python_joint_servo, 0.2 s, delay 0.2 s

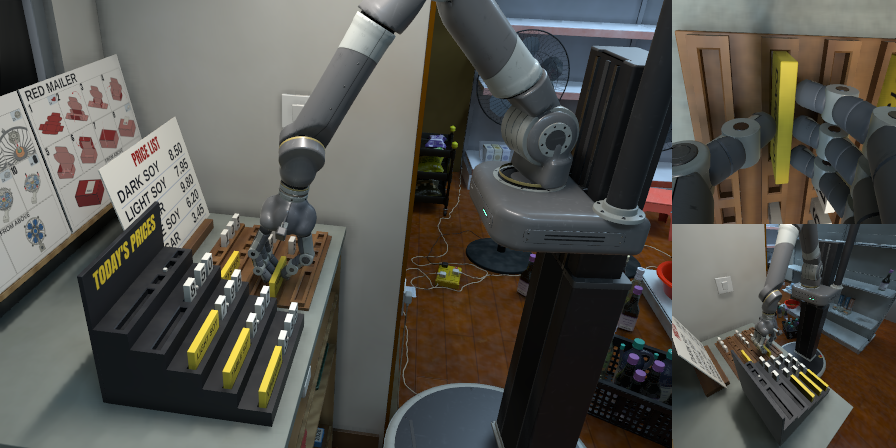R joints -11 35 -2 116 -11 23 17, 582 74 905, 17 -2 -98, 98 -14 17, 11, tips 0 -18 176, 30 16 178, 0 16 178, -30 16 178. Torso joints 822. Base. Camera 478 1088 1541, -1 -89 -46, -100 -1 4
arm.servo_j([-0.200, 0.614, -0.037, 2.018, -0.197, 0.400, 0.300])
arm.gripper.move(0.011)
arm.move_thumb(0.000, -0.018, 0.176)
arm.move_index(0.030, 0.016, 0.178)
arm.move_middle(0.000, 0.016, 0.178)
arm.move_ring(-0.030, 0.016, 0.178)
torso.move(0.822)
base.move(0.000, 0.000, 0.000)

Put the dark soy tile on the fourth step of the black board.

arm.servo_j([-0.199, 0.570, -0.035, 2.023, -0.206, 0.444, 0.284])
arm.gripper.move(0.000)
arm.move_thumb(0.000, -0.015, 0.175)
arm.move_index(0.030, 0.015, 0.178)
arm.move_middle(0.000, 0.013, 0.177)
arm.move_ring(-0.030, 0.013, 0.177)
